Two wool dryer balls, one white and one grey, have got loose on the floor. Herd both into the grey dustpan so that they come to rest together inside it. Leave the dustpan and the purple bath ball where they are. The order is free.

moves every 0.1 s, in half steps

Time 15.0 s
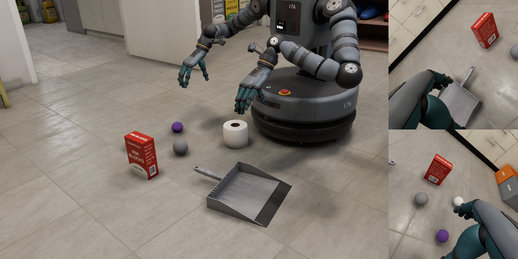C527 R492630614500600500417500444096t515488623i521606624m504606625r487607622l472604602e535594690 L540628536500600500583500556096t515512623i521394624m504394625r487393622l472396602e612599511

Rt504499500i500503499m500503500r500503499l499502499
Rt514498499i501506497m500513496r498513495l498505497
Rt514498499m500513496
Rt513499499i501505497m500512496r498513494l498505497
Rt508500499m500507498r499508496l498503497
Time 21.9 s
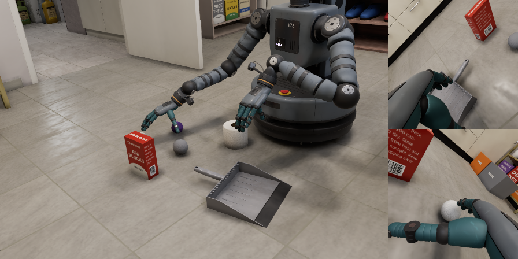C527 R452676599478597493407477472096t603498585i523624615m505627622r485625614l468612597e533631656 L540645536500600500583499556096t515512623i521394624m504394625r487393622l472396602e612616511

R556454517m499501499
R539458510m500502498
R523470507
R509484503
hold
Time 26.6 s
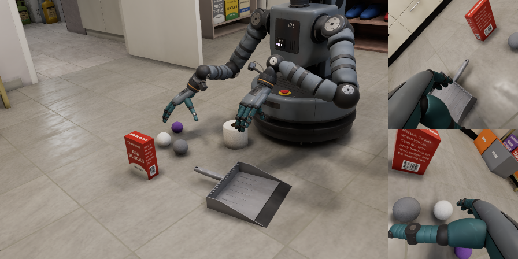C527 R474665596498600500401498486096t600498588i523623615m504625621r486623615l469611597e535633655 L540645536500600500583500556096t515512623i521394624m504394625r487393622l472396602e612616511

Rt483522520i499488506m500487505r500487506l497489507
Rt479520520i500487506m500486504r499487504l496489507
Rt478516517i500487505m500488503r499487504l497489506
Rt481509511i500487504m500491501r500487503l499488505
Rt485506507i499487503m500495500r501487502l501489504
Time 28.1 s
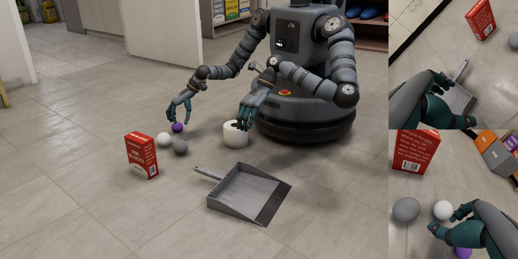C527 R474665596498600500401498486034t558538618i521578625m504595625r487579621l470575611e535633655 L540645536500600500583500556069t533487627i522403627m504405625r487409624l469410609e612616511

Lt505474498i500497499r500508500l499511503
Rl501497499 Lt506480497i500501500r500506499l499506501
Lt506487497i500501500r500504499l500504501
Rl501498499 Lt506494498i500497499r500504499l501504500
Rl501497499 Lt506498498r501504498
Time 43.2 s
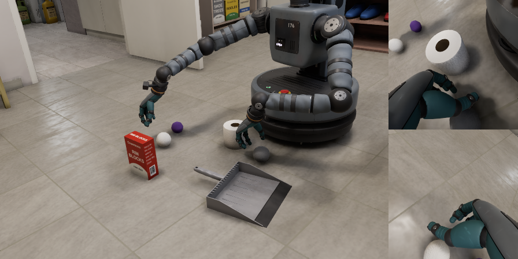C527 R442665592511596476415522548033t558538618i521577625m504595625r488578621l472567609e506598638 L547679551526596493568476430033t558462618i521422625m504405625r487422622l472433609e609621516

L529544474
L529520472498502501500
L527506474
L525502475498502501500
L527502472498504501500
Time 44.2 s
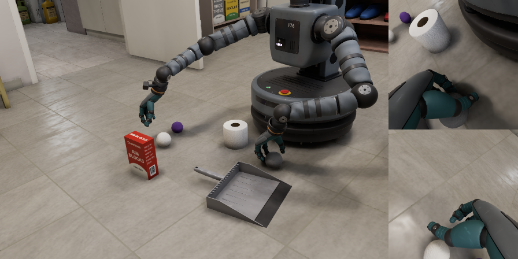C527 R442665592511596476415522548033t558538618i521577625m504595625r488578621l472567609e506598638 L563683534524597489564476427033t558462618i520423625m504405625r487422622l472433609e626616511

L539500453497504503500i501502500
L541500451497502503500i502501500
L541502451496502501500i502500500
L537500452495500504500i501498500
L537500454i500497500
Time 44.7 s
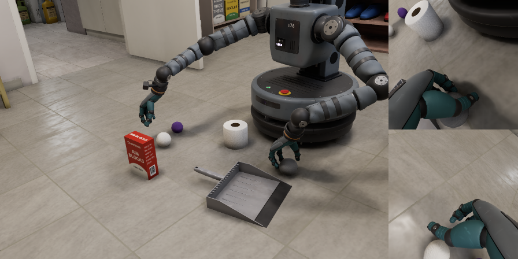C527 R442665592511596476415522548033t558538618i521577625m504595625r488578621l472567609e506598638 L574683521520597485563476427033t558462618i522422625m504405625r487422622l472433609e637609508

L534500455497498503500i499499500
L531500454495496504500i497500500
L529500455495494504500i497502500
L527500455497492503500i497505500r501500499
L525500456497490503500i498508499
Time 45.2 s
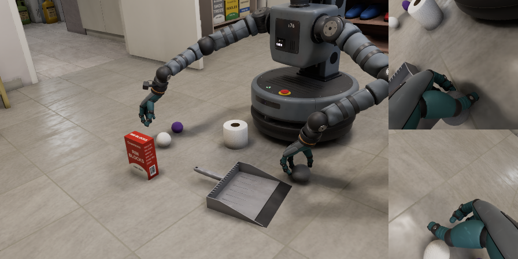C527 R442665592511596476415522548033t558538618i521577625m504595625r488578621l472567609e506598638 L581683509517597484568476431034t558462618i519420626m504405625r488422621l472433609e644602507

L524500458495488504500i500510499
L518500460495486504500i502504500
L515500461495486504500i502497500r499500501
L513502462495482504500i502495501r499501501
L511502465494480502500i501495500r499502501
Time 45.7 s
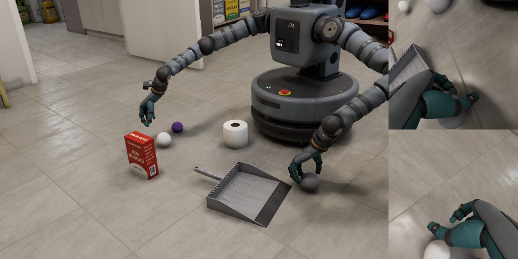C527 R442665592511596476415522548033t558538618i521577625m504595625r488578621l472567609e506598638 L585683499516597482577476441032t558462618i521424625m504405625r487420622l472433609e648598507

L510504465494478502500i501495500r500503501
L506502468494476502500i500498500r500504500
L507500470494474502500i500501500r501504500
L505500471494472502500i500502500r501503499
L503500472496472499500r502500498
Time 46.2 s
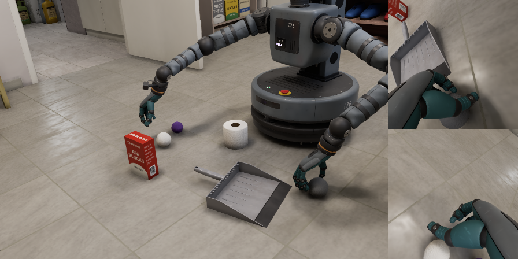C527 R442665592511596476415522548033t558538618i521577625m504595625r488578621l472567609e506598638 L588684489520596481590475465033t558462618i521422625m504405625r488425622l472433609e650596507

L502498474496470499500r502497498
L503498476496468499500r500496499
L504498480496468499500r499498501
L504500482497466499500
L505500484497464499500
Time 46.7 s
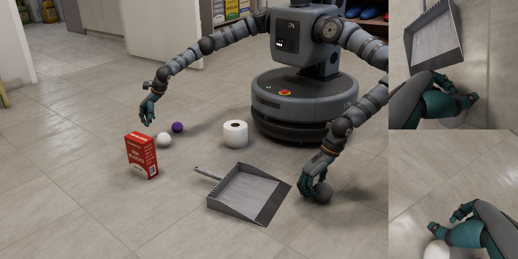C527 R442665592511596476415522548033t558538618i521577625m504595625r488578621l472567609e506598638 L589684483526595486596473495033t558462618i521422625m504405625r488421621l472433609e650595507

L503500484498464501500e497494497
L504498486500462500500r499501500
L504498488500462500500i499500500
L504500492500462500500
L502500493501464502500
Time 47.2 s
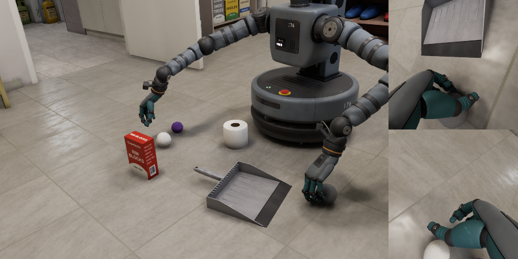C527 R442665592511596476415522548033t558538618i521577625m504595625r488578621l472567609e506598638 L590684481529595495593473525033t558462618i521422625m504405625r487422621l472433609e650594507

L502498493501472502500i500500501r501500500
L501498497500480500500
L500498500500490500500
L500500500i500501499
hold
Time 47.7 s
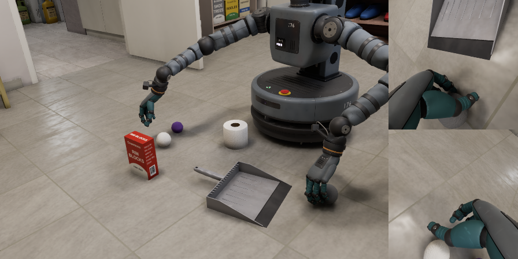C527 R442665592511596476415522548033t558538618i521577625m504595625r488578621l472567609e506598638 L590684480529596500588473539033t558462618i521422626m504405625r488422621l472433609e650595507

hold
hold
L500498500500494500500
L499498498501484502500
L499496498501470504500
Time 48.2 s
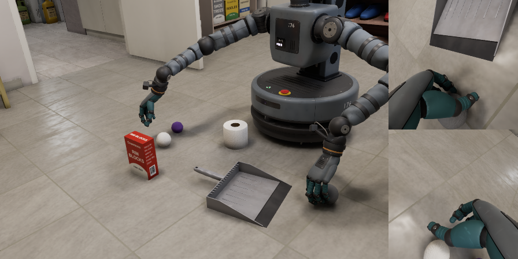C527 R442665592511596476415522548033t558538618i521577625m504595625r488578621l472567609e506598638 L590684480528596503585474547033t558462618i521423625m504405625r488422621l472433609e650595507

L499496496501458504500
L500498494501444504500
L500500494501434504500
L502498493499430504500
L502498493497428505500
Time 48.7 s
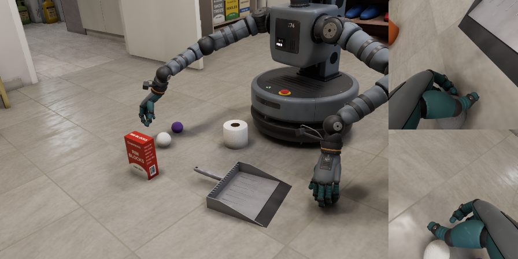C527 R442665592511596476415522548033t558538618i521577625m504595625r488578621l472567609e506598638 L590684479518597517547476585033t558462618i521423625m504405625r488422621l472433609e649598508

L503500495499428504500
L503500495499428504500
L503500497499428504500
L503498501499428504500r499501500
L501498504497428505500
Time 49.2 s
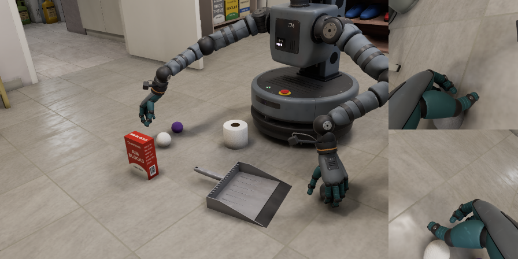C527 R442665592511596476415522548033t558538618i521577625m504595625r488578621l472567609e506598638 L590684478500597523483478596033t558462618i521423625m504405625r487421622l472433609e646605510

L498498507498430507500
L495498510498436507500r500502500
L491500511498444507500r501502500l501500500
L485500513496452506500e476522504
L482500515496458506500r502500500l501501500
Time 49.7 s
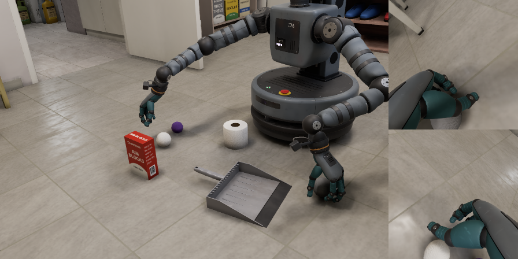C527 R442665592511596476415522548033t558538618i521577625m504595625r488578621l472567609e506598638 L588684480485597516439478576033t558462618i521423625m504405625r488423622l473432609e641612512

L477498514496464506500
L472500516496468506500r500499500l501502500
L463500516495470504500l500503500
L457500516495474504500r499499500
L451500516495480504500l500504500
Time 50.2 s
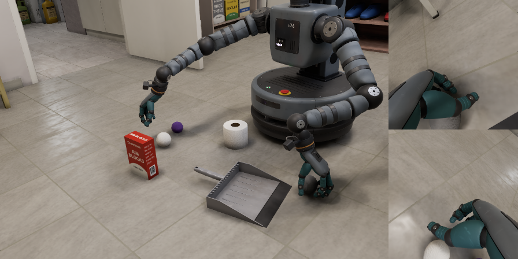C527 R442665592511596476415522548033t558538618i521577625m504595625r488578621l472567609e506598638 L579683484478597506420478556033t558462618i521423625m504405625r488422622l472433609e632619514

L446500516495484504500l500503500
L442502517497488503500l500502500
L442502517497492503500l501500500
L445502518497496503500l501498500
L447500518497498503500l502497500
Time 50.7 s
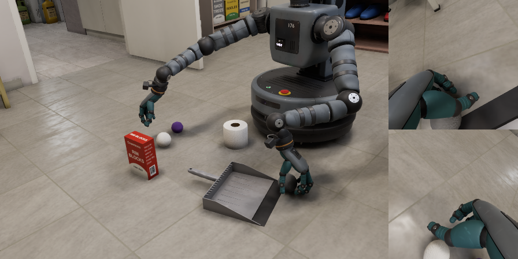C527 R441665592511596476415522549033t558538618i521577625m504595625r488578621l472567609e506598638 L564683488475597501415478548033t558462618i521423625m504405625r488422622l473433609e618624517

L447498519499498503500l501497500
L447496519499498503500
L447494519l499501499
L449492519501500502500l498503499
L450492521501500502500
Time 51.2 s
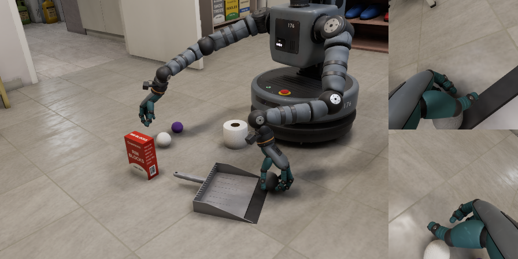C527 R442665592511596476415522548033t558538618i521577625m504595625r488578621l472567609e506598638 L550682493474597500415477547033t558462618i521423625m504405625r488421622l473432609e604625521

L450492521l499501500
L450494521499500503500l500500501e452488514
L450496521l501500501e452486514
L452498520501500502500
L456500521
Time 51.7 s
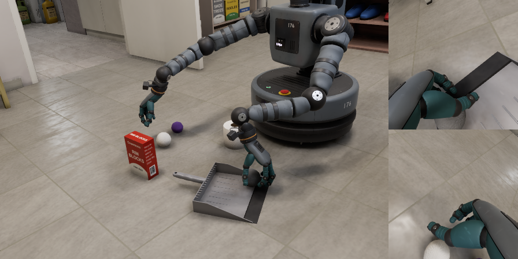C527 R442665592511596476415522548033t558538618i521577625m504595625r488578621l472567609e506598638 L535681499473596500415476547033t558462618i521423625m504405625r488421622l473433609e591622525

L469500514
L482498508501500502500
L491498503
hold
hold
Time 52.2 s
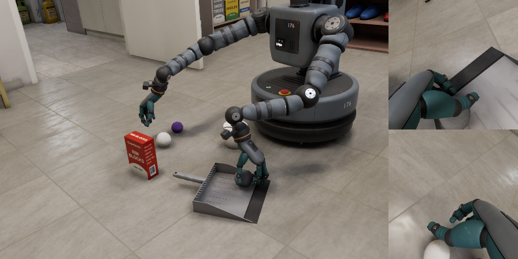C527 R441665592511596476415522548033t558538618i521577625m504595625r488578621l472567609e506598638 L531681501472596500415475547033t558462618i521423625m504405625r488421622l473433609e586620528

hold
hold
hold
L497500503
L489500506
L482498508
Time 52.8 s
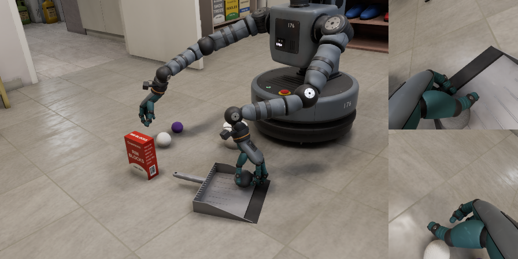C527 R441665592511596476415522548033t558538618i521577625m504595625r488578621l472567609e506598638 L530681502472596501415475546033t558462618i521423625m504405625r488421622l473433609e585620528

L476498510
L472498511
L472498511
L474500511
L480504509
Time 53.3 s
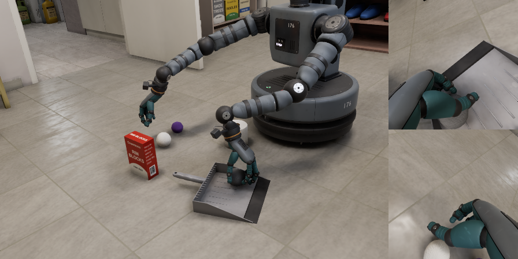C527 R441665592511596476415522548033t558538618i521577625m504595625r488578621l472567609e506598638 L522681504472596500415475546033t558462618i521423625m504405625r488421622l473433609e577616533

L487506504
L492506503
hold
hold
hold
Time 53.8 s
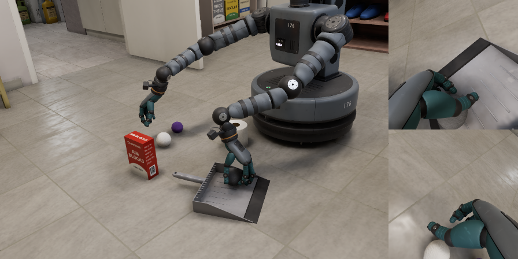C527 R441665592511596476415522548033t558538618i521577625m504595625r488578621l472567609e506598638 L520683505472596500415475547033t558462618i521423625m504405625r488421622l473433609e574614535

hold
hold
hold
L503498501
hold
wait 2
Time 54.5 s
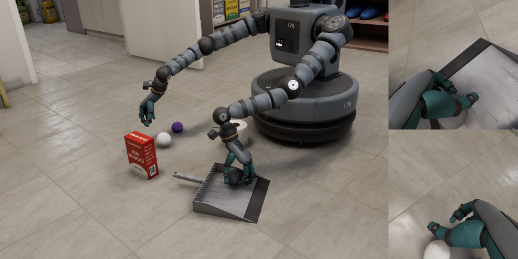C527 R441665592511596476415522548033t558538618i521577625m504595625r488578621l472567609e506598638 L520683505472596500415475547033t558462618i521423625m504405625r488421622l473433609e574614535

L502500499
L502502499
L501504502
L501502502
hold
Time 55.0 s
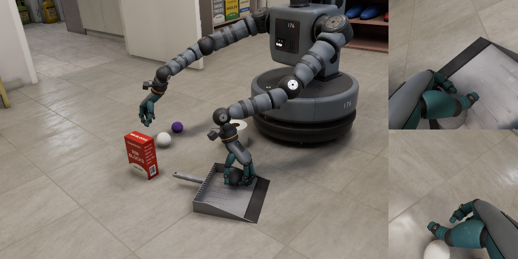C527 R441665592511596476415522548033t558538618i521577625m504595625r488578621l472567609e506598638 L520683505472596501415475546033t558462618i521423625m504405625r488421622l473433609e574614535

L502502499
L504504499
L508504499500502500500
L516504497500506500500
L524502496500508500500
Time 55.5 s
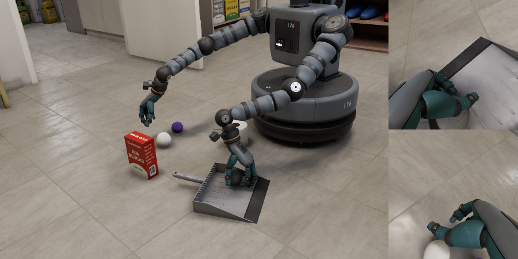C527 R441665592511596476415522548033t558538618i521577625m504595625r488578621l472567609e506598638 L523685505472596501416475549033t558462618i521423625m504405625r488421622l473433609e576616534

L530502494500510500500
L535502492500512500500
L537504492500512500500
L537504492500512500500
L535506492500512500500m500498500
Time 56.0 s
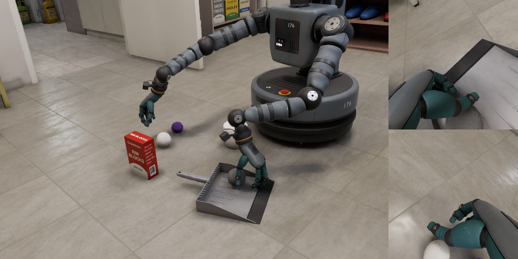C527 R441665592511596476415522548033t558538618i521577625m504595625r488578621l472567609e506598638 L532685503473596504422476558032t558462618i521423625m504408625r488421622l473433609e589623528

L534506493502510499500m499496500
L528506495502508499500m499493501
L520504496503506501500m499492500
L512504498m499491500
Lm499490500
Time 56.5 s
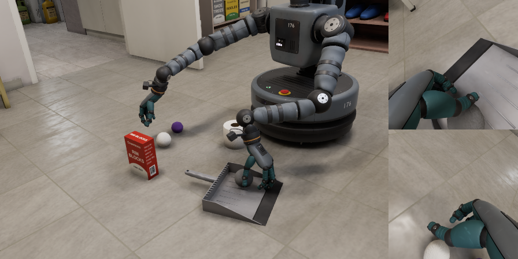C527 R442665592511596476415522548033t558538618i521577625m504595625r488578621l472567609e506598638 L537685501473596506426475563033t558462618i521423625m504405625r488421622l473433609e596625525

L503506501500500500500
Lm500493500
Lm500495500
Lt500500499m501497501
L504506501503502501500m501498501
L508506499503504501500t501501498m501499501
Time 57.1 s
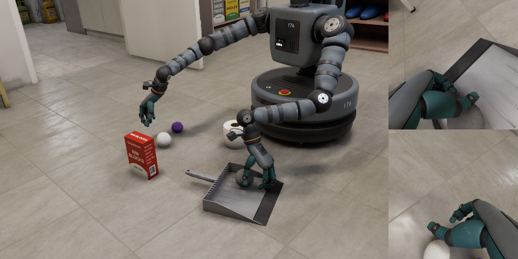C527 R442665592511596476415522548033t558538618i521577625m504595625r488578621l472567609e506598638 L538685501474596506426476563033t558461617i521423625m504405626r488421622l473433609e597625525

L513506500501506502500t499500500m500499501
L518506498501508502500t500500501m499498500
L520506498501510502500m498495499
L519506500503510501500t499498501m497492499
L517506501502510499500t500496499m497490498
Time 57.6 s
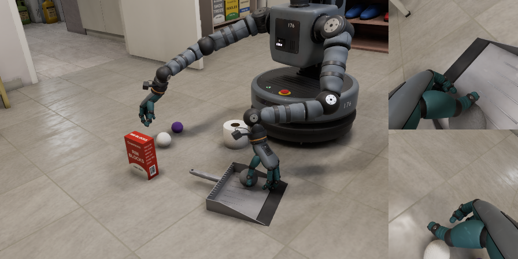C527 R442665592511596476415522548033t558538618i521577625m504595625r488578621l472567609e506598638 L542685501474596508433475570032t558461618i521423625m503406625r488421622l473433609e603626523

L513506500t499494498m497489499
L508506499501504502500t500497498m499490499
Lt500500499m501494501
Lt500503501m503498502
Lt500505502m505502502
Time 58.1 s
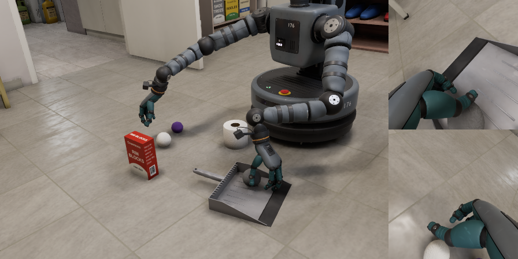C527 R441665592511596476415522548033t558538618i521577625m504595625r488578621l472567609e506598638 L543685501474596509435476572030t558458616i521423625m503403625r488421622l473433609e605626523

Lm506504502
L500508500503500501500t499503501m504505502
R502504499 L500500500t501501500m501505502
R502516499 L500490500t500499499m497502501
R504534499499498503500 L501470497t500498499m494499499
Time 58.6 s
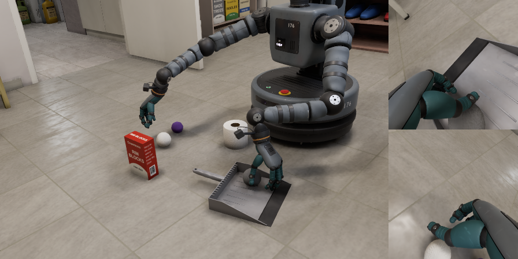C527 R442667592511596476415522548033t558538618i521577625m504595625r488578621l472567609e506599637 L544683501474596509434475571030t559461617i521423625m506409627r488421622l473433609e605626522

R508554499 L506446494t499500500m496497498
R515566495499498503500 L510436492501502502500t499501501
R525566486 L513438489503508501500m501498499
R532548481500498500500 L512454492504520501500t500501501
R535526480 L509474495506530500500m501499500
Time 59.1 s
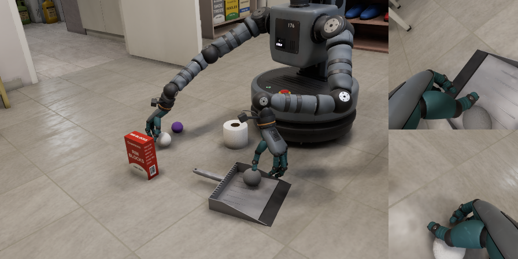C527 R447682589511596475414521547033t558538618i521577625m504595625r488578621l472567609e510607633 L546669499474596513440474576033t558462618i521423625m504406625r488421622l473433609e610622517

R535508480 L509490497508536499500
R534502482502498499500 L509494497509538501500
R534500480501496497500i500500501 L508494499508540499500e527482480
R535500480501496497500 L509494501508540499500
R537500479501496497500r500500501 L511494501508540499500
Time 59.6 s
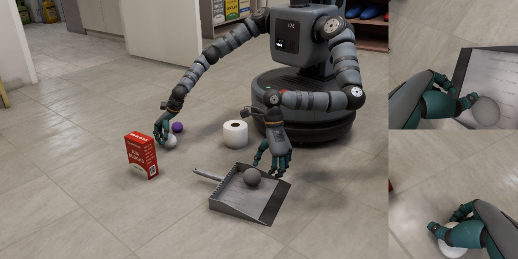C527 R457684583512597477413522544034t558538618i521578626m504595625r488578621l472567609e510608635 L549667499483594530474467591033t558462618i521423625m504405625r488421622l473433609e617618512

R539498479501494497500i500499500e500498500 L511494501506540498500
R544498475501494496500e499498498 L511492501506540498500
R548498474501494496500i500499499e501502496 L511492503506540498500
R553500470501494496500r500499499 L511492503504540501500
R559500468501492497500 L512490504504540501500
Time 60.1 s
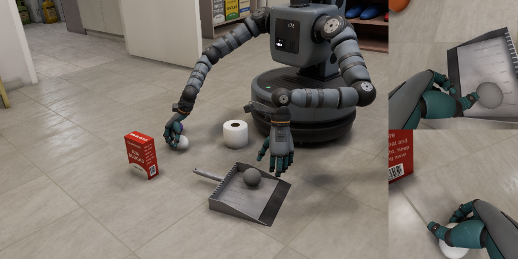C527 R470683576516596479411524540033t558538618i521577625m504595625r488578622l472567609e510609635 L553665500497592539509462592033t558462618i521423625m504405625r488421622l473433609e624614509

R566500465501492497500 L512490504504540499500
R570498462501492496500 L512490504504540499500
R570498462501492496500 L515490506504540501500
R570498464501494497500 L515490506503540501500
R572500463501494497500e510508473 L513490506503542501500
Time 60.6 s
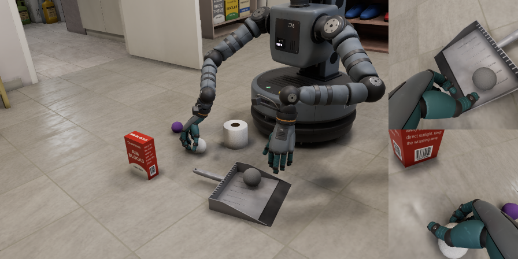C527 R487683567520596481410525534033t558538618i521577625m504595625r488578621l472567609e513612632 L557663501511591540540459582033t558462618i521423625m504405625r488421622l473433609e629609507

R570500464501494497500e510506472 L513492506503542501500
R566498465501494497500 L515490506503540501500
R564500470501494497500r500500501 L515490508503540501500
R562500471501494497500r500501501 L515490508501540502500
R560500472499494498500 L515490508501540502500
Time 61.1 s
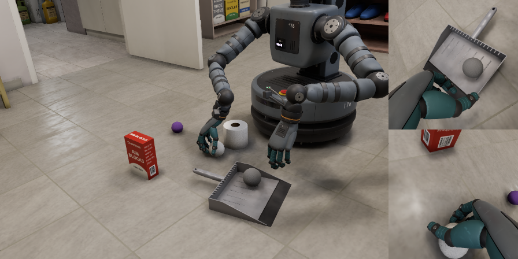C527 R506683558523596484408527530033t558538618i521577625m504595625r487579622l472567609e516614624 L561660503525591534569459560033t558462618i521423625m504405625r488421622l473433609e633606506

R557500475500494500500r500499500 L515490506503540501500
R556500477502494499500r500499499 L515490508503542503500
R553498476 L517490507501542504500
R549498477499496498500e517502473 L517490507501540504500
R548500480499496498500e515502474 L517490507501540504500
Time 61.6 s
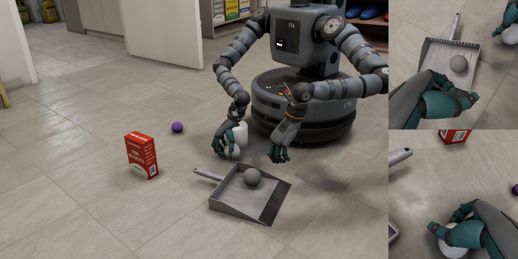C527 R522683551524596486407527525033t558538618i521577625m504595625r487578621l472567609e521617617 L566658504534591523588460525033t558462618i521423625m504405625r488421622l473433609e637602505

R544500481 L515490508500540506500
R543500484500498500500r500499501 L517490507500540506500
R541498484500496500500 L518490509502540506500
R537500486 L518492509502540506500
R535500486 L517492507500540506500
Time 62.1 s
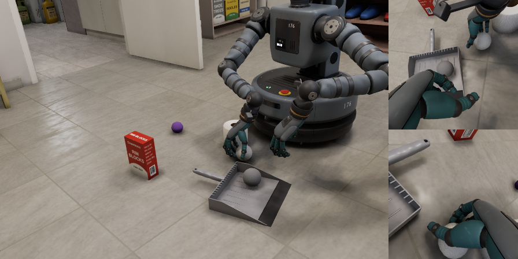C527 R533683547525596487407527523033t558538618i521577625m504595625r487578622l472567609e526618611 L571656506535593511593466489033t558462618i521423625m504405625r488421622l473433609e640599505

R534500487500498500500r500500499 L519492506500540506500
R530500488 L518490509503540508500
R527500491r500500499 L518490509503540508500
R527498491499498498500 L519490506501540508500
R523498492 L519492506501540508500
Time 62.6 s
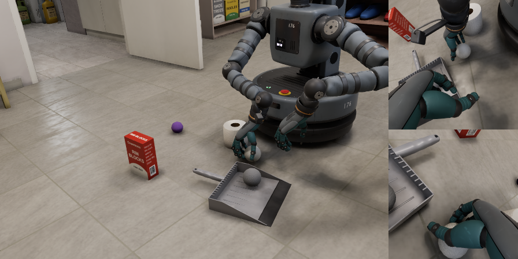C527 R541683544525596487406527522033t558538618i521577625m504595625r487578621l472567609e531619607 L575653507531595500586472457033t558462618i521423625m504405625r488421622l473433609e644596505

R521500493 L519492506500540506500
R517500494r500500501 L515494506500532506500
R515500495 L510494505501522504500
R511498496 L507496502501512502500
R508498497
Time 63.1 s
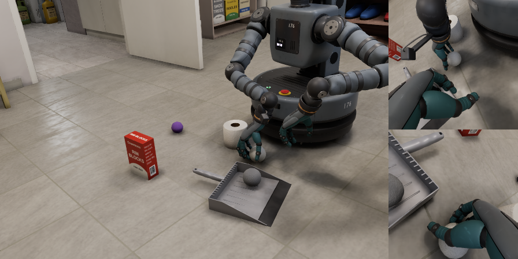C527 R545683543525596487406528522033t558538618i521577625m504595625r487579622l472567609e533620605 L578652508525597493573476436033t558462618i521423625m504405625r488421622l473433609e645594505

R505500496r500499499
R506500498
Rr501499499
hold
hold
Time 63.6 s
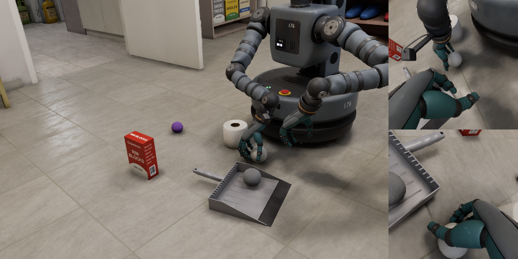C527 R546683542525596487406528522033t558538618i521577625m504595625r488578621l472567609e534620605 L578652508525597493573476436033t558462618i521423625m504405625r488421622l473433609e646594505

hold
R498488501i500501501r499500501
R494476502r498501502e487486498
R489454504r499501501
R485438505500498500500
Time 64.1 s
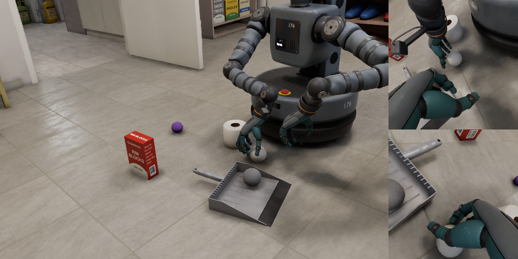C527 R545678542525596487406528521034t558538618i521578626m504595625r487579623l472567609e531618605 L578652508525597493574476436033t558462618i521423625m504405625r488421622l473433609e646594505

R480440502501488497500e466468505
R475452502501476496500i500499499e461464509
R463472497499458492500
R454486494497442491500
R448492496495434491500
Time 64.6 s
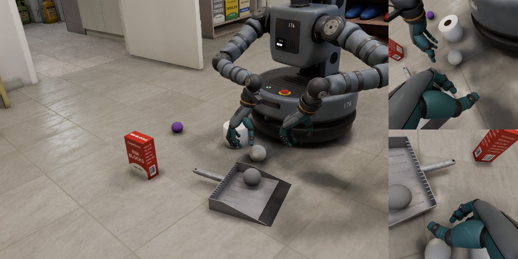C527 R535667542534594497407534486033t558538618i521577625m504595625r487579622l472567609e521610610 L578652508525597493574476436033t558462618i521423625m504405625r488421622l473433609e645594505

R449494498492432494500 L499500503
R449494500489432497500 L494502508
R450492502487434500500e470478542 L487504517500502500500
R452492501486436502500e473480540 L475508532502504499500
R453494503482436504500e479486539 L459512549504506501500
